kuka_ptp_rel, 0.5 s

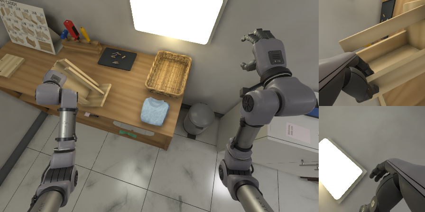R joints 23 9 131 6 -69 0, 582 -293 1250, 73 -4 -68, 68 9 73, 68, tips 15 5 124, 24 88 125, 5 89 125, -15 89 122, -37 88 109. L joints 20 21 87 -10 -55 -29, 609 530 1011, 20 75 -63, -97 26 0, 8, tips 16 -34 124, 21 -58 125, 5 -58 125, -12 -58 121, -30 -54 109. Torso joints 519. Base. Head 0 66. Camera 219 0 1609, 41 0 -91, 0 -100 0

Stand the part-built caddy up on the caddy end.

R: PTP_REL {A1 -0.03, A2 -0.35, A3 0.04, A4 -0.18, A5 -0.05, A6 -0.18}
R: GRIP(68.4)
L: PTP_REL {A1 -8.15, A2 -12.43, A3 1.25, A4 -34.03, A5 11.89, A6 6.33}
L: GRIP(0.0)
L: SET_thumb({thumb_x -1.2, thumb_y -0.2, thumb_z 0.9})
L: SET_index({index_x 0.0, index_y 1.1, index_z -1.0})
